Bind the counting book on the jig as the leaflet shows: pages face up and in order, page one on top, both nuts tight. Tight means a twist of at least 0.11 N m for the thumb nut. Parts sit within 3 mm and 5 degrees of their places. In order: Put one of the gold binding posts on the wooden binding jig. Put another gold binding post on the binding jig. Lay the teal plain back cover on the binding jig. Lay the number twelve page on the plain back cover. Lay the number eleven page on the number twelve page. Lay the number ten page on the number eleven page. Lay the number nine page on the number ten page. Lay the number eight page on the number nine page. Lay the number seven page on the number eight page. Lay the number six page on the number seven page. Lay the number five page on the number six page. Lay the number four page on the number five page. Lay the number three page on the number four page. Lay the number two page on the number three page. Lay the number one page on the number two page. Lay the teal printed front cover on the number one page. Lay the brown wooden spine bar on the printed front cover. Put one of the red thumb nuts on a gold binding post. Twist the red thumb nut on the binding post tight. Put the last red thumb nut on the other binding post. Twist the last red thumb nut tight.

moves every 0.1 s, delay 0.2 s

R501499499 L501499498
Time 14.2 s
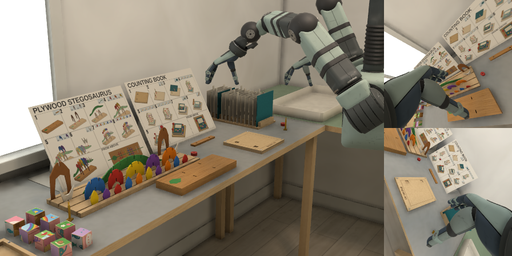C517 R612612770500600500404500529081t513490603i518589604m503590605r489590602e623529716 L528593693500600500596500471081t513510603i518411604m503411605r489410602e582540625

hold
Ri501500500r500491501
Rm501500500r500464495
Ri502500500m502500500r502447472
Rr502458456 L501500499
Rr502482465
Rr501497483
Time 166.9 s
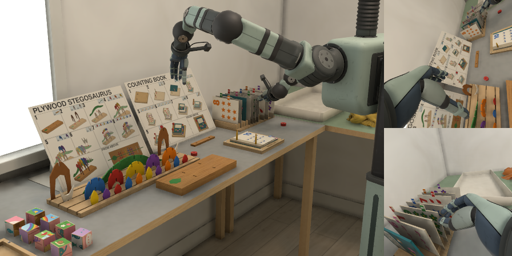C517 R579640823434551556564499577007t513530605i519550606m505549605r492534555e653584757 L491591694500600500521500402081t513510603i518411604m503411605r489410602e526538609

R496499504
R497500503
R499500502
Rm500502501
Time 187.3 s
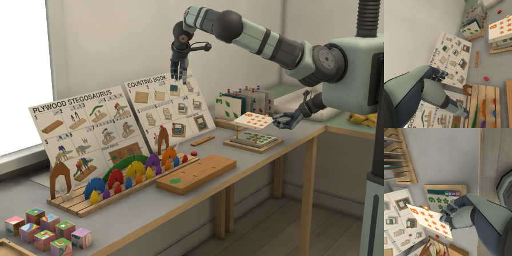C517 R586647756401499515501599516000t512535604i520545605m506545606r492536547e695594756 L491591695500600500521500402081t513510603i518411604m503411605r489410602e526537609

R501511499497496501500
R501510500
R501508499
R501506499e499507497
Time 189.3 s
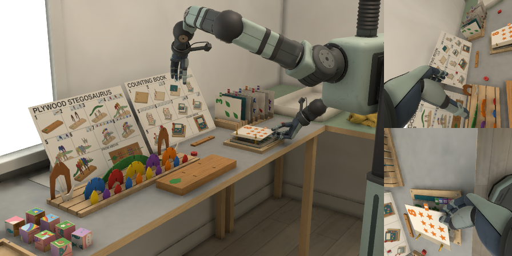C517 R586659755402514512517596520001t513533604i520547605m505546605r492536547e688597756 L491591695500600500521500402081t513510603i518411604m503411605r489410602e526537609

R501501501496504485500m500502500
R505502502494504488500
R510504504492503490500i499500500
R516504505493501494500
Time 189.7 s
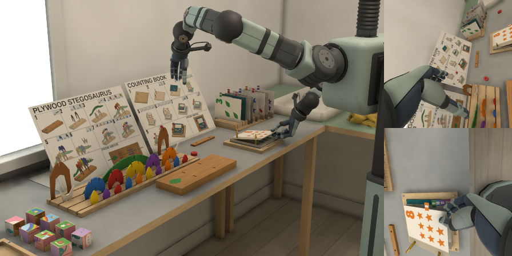C517 R586660755407534515537591517004t513532604i521549605m505548605r492536547e677592759 L491591695500600500521500402081t513510603i518411604m503411605r489410602e526537609

R520503507496501497500
R518495511500500498500r500500501e514496501
R514486516505498497500t500499501m500501500r500499504
R508482522511497494500i500500501r500499504
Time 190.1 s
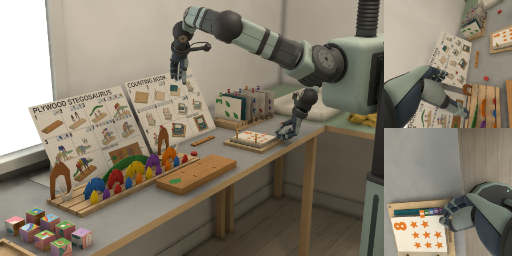C517 R592662757413547515549587506005t512532603i520549605m505549606r492536547e678590760 L491591694500600500521500402081t513510603i518411604m503411605r489410602e526537609

R502482528515496493500t500499501r500499505
R498482532516495492500r500499504
R498483535516495492500t501499500r500499503
R498484535516494493500r500500502
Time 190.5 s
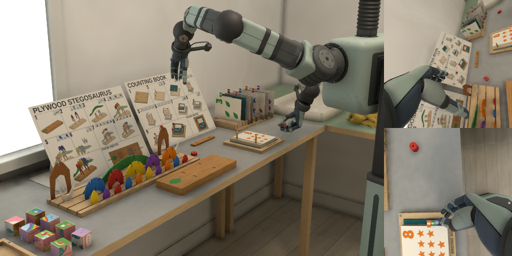C517 R596656767416552518555581520006t512530604i520549605m505549606r492535552e679585761 L491591694500600500521500402081t513510603i518411604m503411605r489410602e526537609

R498485536517494493500
R498486537517494493500r500500501e493495501
R498486538517494493500e493495500
R498488539517495493500
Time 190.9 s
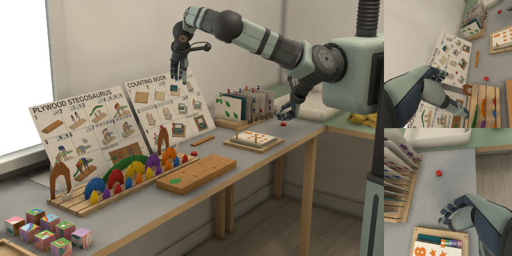C517 R595649783421556524561566544007t513530604i520549606m505550606r492534555e674579762 L491591695500600500521500402081t513510603i518411604m503411605r489410602e526537609

R498488540517495494500
R499490539517495494500
R500491538517496493500
R502492537517497493500
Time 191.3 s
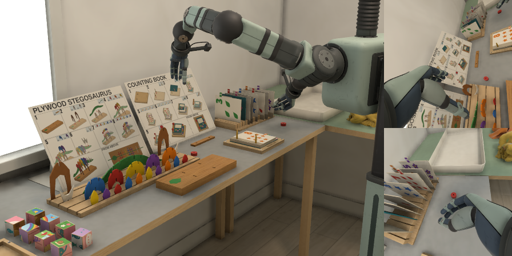C517 R594643801425558532562546563007t513529604i520549606m505550606r492534556e671576762 L491591695500600500521500402081t513510603i518411604m503411605r489410602e526537609

R502492537517498494500
R504494536518499494500
R506496533517500494500
R506497525514501495500
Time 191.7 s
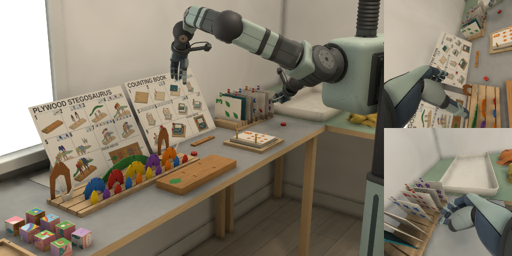C517 R594640818429556543562521575007t513529604i520549606m505550606r492534556e668574762 L491591695500600500521500402081t513510603i518411604m503411605r489410602e526537609

R505497516510501497500
R503498508
R502499502
hold
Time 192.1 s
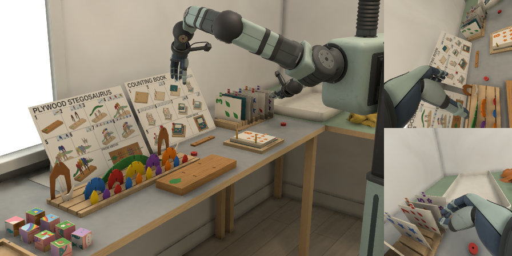C517 R596638829433552554563501577007t513529604i520549606m505550606r492534556e663575761 L491591695500600500521500402081t513510603i518411604m503411605r489410602e526537609

hold
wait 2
R497501502501501500500
R494503505
R493504505
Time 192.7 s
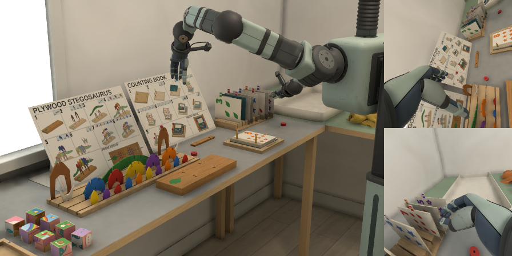C517 R596638831434551555563499577007t513529604i520549606m505550606r492534556e663575761 L491591695500600500521500402081t513510603i518411604m503411605r489410602e526538609

R494503504
R493501506
R490500508
R490500507
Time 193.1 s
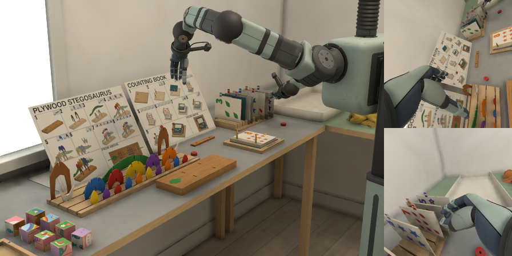C517 R593639833434550556564498577007t513529604i520549606m505550606r492534556e659577760 L491591695500600500521500402081t513510603i518411604m503411605r489410602e526537609

R492500504
R495499503
R497499503
hold
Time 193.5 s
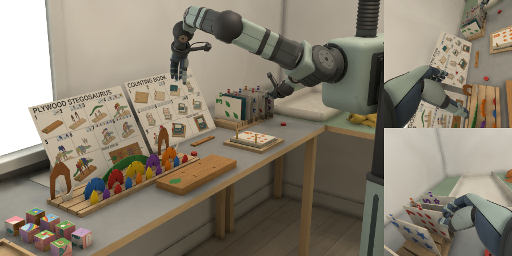C517 R588640836434550556564498577007t513529604i520549606m505550606r492534556e653580758 L491591695500600500521500402081t513510603i518411604m503411605r489410602e526537609

R501499500
hold
hold
R500499500
